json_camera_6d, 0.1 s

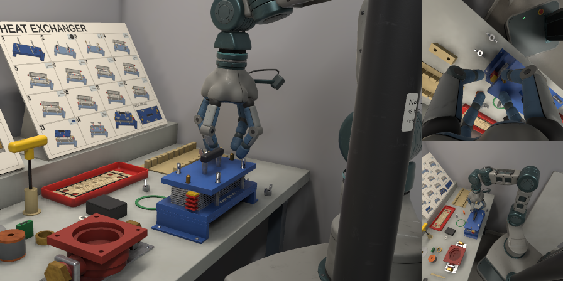R 29 12 974, -6 96 26, -59 18 -79, 49, tips 0 -36 158, 36 0 157, 0 32 156, -36 0 157. Base. Camera 369, 5 -96 -26
{"arm": {"position": [0.029, 0.012, 0.974], "rotation": [0.806, 0.201, -0.557, -0.589, 0.176, -0.789], "gripper": 0.049, "thumb": [0.000, -0.036, 0.158], "index": [0.036, 0.000, 0.157], "middle": [0.000, 0.032, 0.156], "ring": [-0.036, 0.000, 0.157]}, "base": [0.000, 0.000, 0.000]}

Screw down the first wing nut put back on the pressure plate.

{"arm": {"position": [0.017, 0.017, 0.954], "rotation": [0.813, 0.193, -0.550, -0.580, 0.180, -0.794], "gripper": 0.050, "thumb": [0.000, -0.036, 0.158], "index": [0.036, 0.000, 0.157], "middle": [0.000, 0.033, 0.157], "ring": [-0.036, 0.000, 0.157]}, "base": [0.000, 0.000, 0.000]}
